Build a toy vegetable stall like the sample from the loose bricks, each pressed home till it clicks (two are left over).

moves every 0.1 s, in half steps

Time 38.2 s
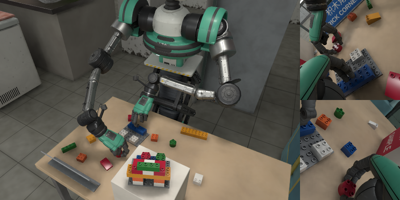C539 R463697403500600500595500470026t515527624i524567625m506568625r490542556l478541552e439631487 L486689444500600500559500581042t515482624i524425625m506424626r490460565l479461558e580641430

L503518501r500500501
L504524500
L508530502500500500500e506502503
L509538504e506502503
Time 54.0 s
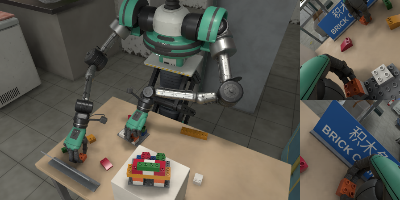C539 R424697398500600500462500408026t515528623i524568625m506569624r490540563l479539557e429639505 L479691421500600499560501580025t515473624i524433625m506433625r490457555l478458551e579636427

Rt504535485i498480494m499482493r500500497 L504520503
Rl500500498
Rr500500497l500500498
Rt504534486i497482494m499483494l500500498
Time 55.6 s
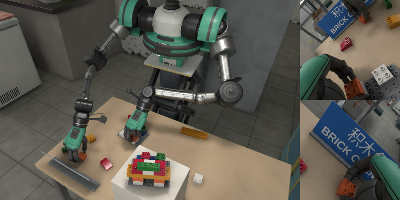C539 R423696398500600500462500408025t515527624i524567625m507568625r490543556l478541551e428638505 L479691421501600499560500580031t515477624i524430625m506431625r490457555l478458551e579636427

R546456534500508500500i497480493 L507464496500504500500t500505500i500496500m500496500
R570464553500512500500 L529456477500516500500t500505500i500495500m500495500r500502507l501502506e541464482
R585472563500514500500 L561464453500534500500e586442482
R591480566500516500500 L588480431503550501500l500500503
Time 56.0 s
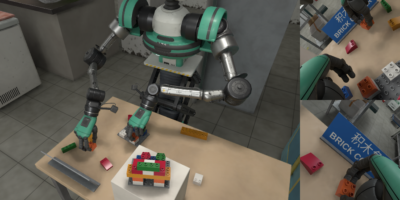C539 R436687407500600499455500411025t515527624i524567625m507568625r490543556l478541551e426641513 L485683416501600499570500571043t515482624i524424625m506424625r490459562l479461557e588629424

R591482566502516499500e505518529 L599492423503558501500m500499500r500500502l500500502
R588484566501514497500e509518520 L600500420503558501500r500500502
R582486562501514497500e513520516 L594504426503554501500r500500502
R576492559502514499500 L589502429503550501500r500500502l501500501
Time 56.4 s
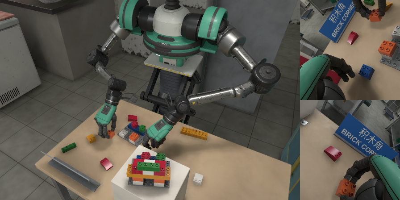C539 R455684421501600499446499416025t515527624i524567625m507568625r490543556l478541551e428645518 L506683400501600500593499538044t515483624i524424625m506424625r490459565l478461559e609615426

R565502549502512499500 L587502430501548502500
R558512539502508499500t506538483m498481491 L584502429501548502500
R539522526 L588502427500552500500e508490502
R518528513500502500500 L596502425500558500500e492498493
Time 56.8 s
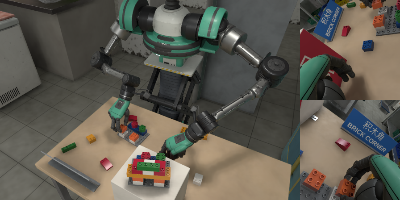C539 R467685429501600499440500420025t515527624i524567625m505567625r490543556l478541551e432650520 L524683384501600500600499503044t515483624i524424625m506424625r490459566l479461559e615611428

R504522503 L595502423501558502500
R500510500502500499500 L589506426501556502500
L566520446501544502500
L537532471500528500500
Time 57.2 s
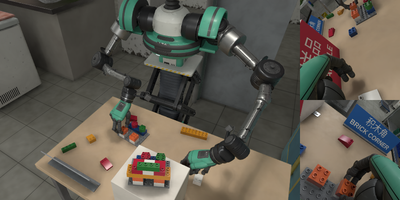C539 R467688430501600500440500420025t516527624i524567625m505567625r490543556l478541551e433650520 L543685369499600500594501466044t515483624i524424625m506424625r490459566l479461559e608614425

L513528491499514498500
hold
hold
Rt503538483m501482492
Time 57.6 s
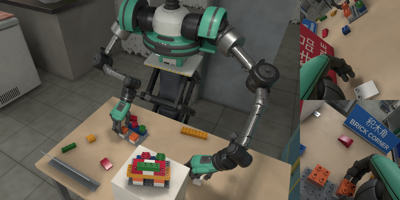C539 R467688430501600500440500420025t516527624i524567625m505567625r490543556l478541551e433650520 L544689368500600500592500461044t515483624i524424625m506423625r490459566l479461559e605615424

hold
hold
hold
R501498502
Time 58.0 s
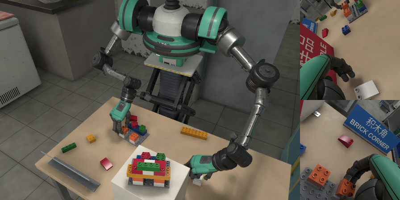C539 R467688430501600500440500420025t515527624i524567625m508567625r490543556l478541551e433650520 L544689368500600500592500461044t515483624i524424625m506423625r490459566l479461559e605615424

hold
hold
hold
R499502503500504500500
R497504504500506500500
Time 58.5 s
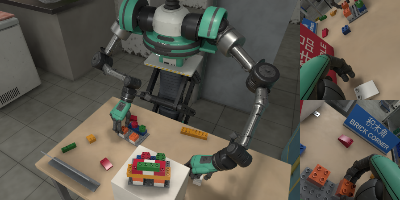C539 R467688430501600500439500421025t515527624i524567625m508567625r490543556l478541551e433650520 L544689368500600500592500461044t515483624i524424625m506423625r490459566l479461559e605615424

R499504503
R500504500500502500500
R500506500
R499508503
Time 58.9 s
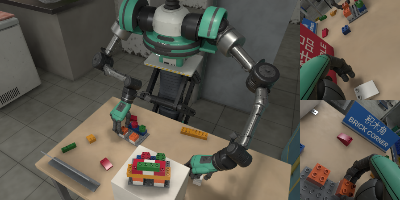C539 R467690430501600500438501422025t515527624i524567625m508567625r490543556l478541551e434651521 L544689368500600500592500461044t515483624i524424625m506423625r490459566l479461559e605615424

R499510503
R499516503
R499520503t505538483i497481494 L500500500
R499522503
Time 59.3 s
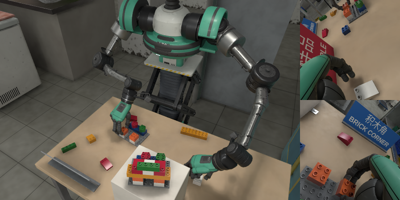C539 R467691430501600499438500422025t515527624i524567625m508567625r490543556l478541551e434651521 L544689368500600500592500461044t515483624i524424625m506423625r490459566l479461559e605615424

hold
hold
hold
R499510503t503530489i498485496m498486495
R498502501t501511498i499495499m499495499
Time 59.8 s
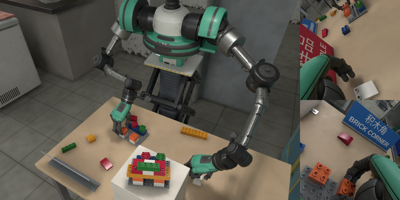C539 R467691430501600499438500422025t515527624i524567625m507568625r490543556l478541551e434651521 L544689368500600500592500461044t515483624i524424625m506423625r490459566l479461559e605615424

R500500500t500499500i500501500m501500500
R500500500t500499500m501501500
R498498501t500499500i500502500m501502500
R501494502t500499500i500502500m500502500
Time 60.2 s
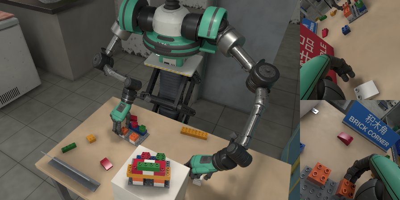C539 R467690430501600500438501422030t515524624i524569625m508570625r490543556l478541551e434651521 L544689368500600500592500461044t515483624i524424625m506423625r490459566l479461559e605615424

R505476502t500494500i500506500m500505500r500499501l500499501e495494491
R518458499500498500500t500496500i500503500m499503500r500498502l501498502e498492480
R555458500500494500500t500493500i500506500m499507500r500498506l501498505e518502467
R597470502500490500500t500496500i500503500m499504500e542512456
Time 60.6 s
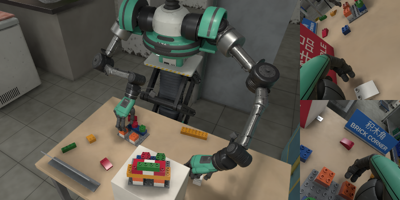C539 R475683430501600500440501420042t515518624i524575626m507576625r490540560l479539554e435650517 L544689368500600500592500461044t515483624i524424625m506423625r490459566l479461559e605615424

R623486503500488500500m499502500e560518451
R629496502500486500500r500500502l500500502e569516451
R629502502500486500500r500500502e574514452
R629502502500486500500r500500502l500500502e578510455
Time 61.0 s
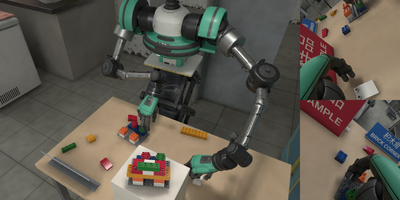C539 R499682431501600500447500415045t515517624i524576626m506577625r490540563l479539557e449654507 L544689368500600500592500461044t515483624i524424625m506423625r490459566l479461559e605615424

R630502504500486500500r500500502e582506458
R632502503500486500500r500500502l500500502e582498458
R632502503500486500500r500500502e570478441
R632502503500486500500e559456424
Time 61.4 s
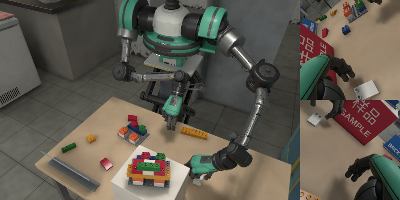C539 R526683431500600500456500410045t515517624i524576626m506577625r490540565l478539559e465653497 L544689368500600500592500461044t515483624i524424625m506423625r490459566l479461559e605615424

R625506502500488500500e566454434
R613512502500488500500e576470463
R579522502501490497500e556488490
R541530505501494497500e525494495
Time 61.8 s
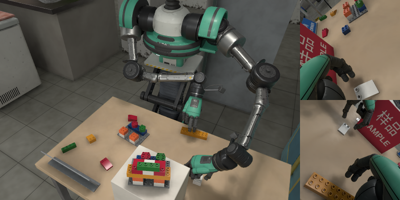C539 R550687432499600500464500407045t515517624i524576626m506577625r490540566l478539559e480646487 L545689368500600500592500461044t515483624i524424625m506423625r490459566l479461559e605615424

R513522502
R502510499
hold
hold
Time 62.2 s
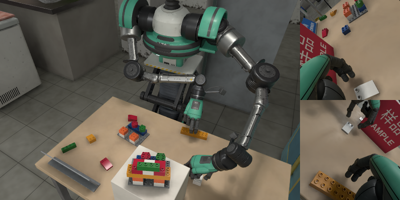C539 R551689432500600500464500407045t515517624i524576626m506577625r490540566l478539559e481646487 L544689368500600500592500461044t515483624i524424625m506423625r490459566l479461559e605615424

R503512501e498492492
R504524500e499486487
R504532500e499486487
R502534499t500503500i500497500m500497500e501494493
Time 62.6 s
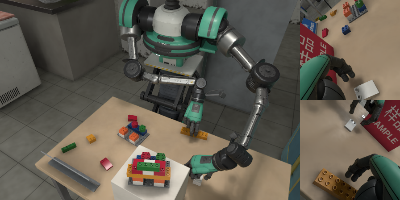C539 R552694432500600500464500407045t515517624i524576626m506577625r490540566l478539559e480643485 L544689368500600500592500461044t515483624i524424625m506423625r490459566l479461559e605615424

R500526500t500509500i500491500m500492500e500496496
R501514502t500506500i500494500m500494500e500494496
R501506502t501511498i499495499m500495499r500500499
Rt500501500i500497500m500498500r500500501
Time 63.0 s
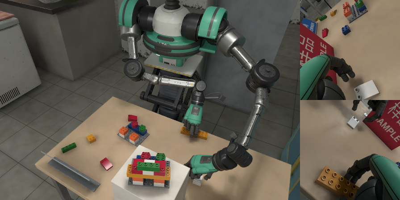C539 R552697432500600500464500407029t515525624i524569625m506570625r490540566l478539559e480642484 L544689368500600500592500461044t515483624i524424625m506423625r490459566l479461559e605615424

Rt500498500i500498500m500496500
Rt501509498i499495499m500495499r500500499
R500500500t503526492i498489497m500490496r500500497l501501498
Rt504539484i498483494m499485493
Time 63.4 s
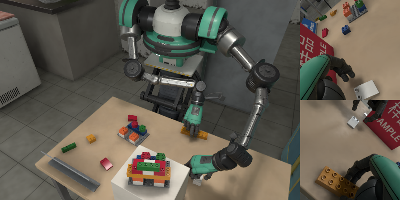C539 R552697432500600500464500407027t515526624i523567625m506568625r490540565l478539559e480643484 L544689368500600500592500461044t515483624i524424625m506423625r490459566l479461559e605615424

R500496500t504536485i498483494r500500497l501501497
R497476499t504536485i498480494m499482493r500500497e497504504
R488454500500502500500r500500497l500500498e491512509
R452442496500506500500r500500497l500500498e469522519
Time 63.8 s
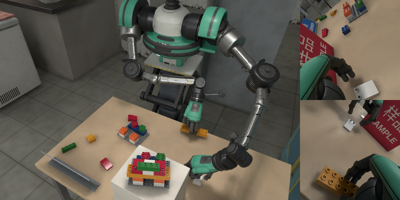C539 R550691432500600500463500407025t515527624i524567625m506567625r490540561l479540555e480644485 L544689368500600500592500461044t515483624i524424625m506423625r490459566l479461559e605615424

R414444492500510500500e437514514
R385458490500512500500r500501497l500501498e410498506
R373472490500514500500e400492509
R368482488500514500500e401494520
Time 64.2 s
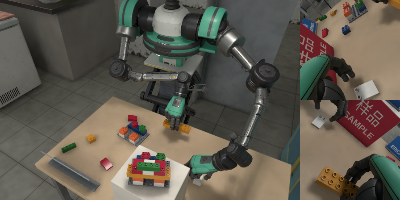C539 R526683430501600500455500411025t515527624i524567625m506567625r490541558l478541553e463645488 L544689368500600500592500461044t515483624i524424625m506423625r490459566l479461559e605615424

R371484489501514502500t504537484r500501498l500501498e406492529
R371484489499514503500e411488533
R372484490499514503500e415484537
R371486489500514500500r499501499e418482542
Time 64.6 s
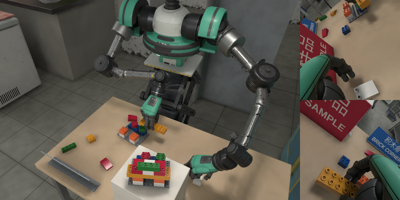C539 R499680427500600499446500416025t515527624i524567626m506567625r490542556l478542551e443643495 L544689368500600500592500461044t515483624i524424625m506423625r490459566l479461559e605615424

R372486488500512500500e426480545
R381496490501512502500e435482544
R396508493501510502500e450484541
R435522494500506500500
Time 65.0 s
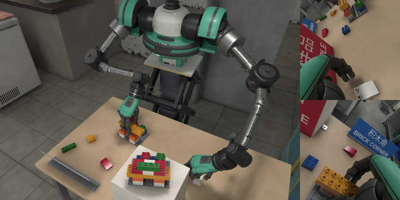C539 R477679425500600500440500420025t515527624i524567626m506567625r490542556l478542551e429639504 L544689368500600500592500461044t515483624i524424625m506423625r490459566l479461559e605616424

R471530497
R494524501
hold
hold
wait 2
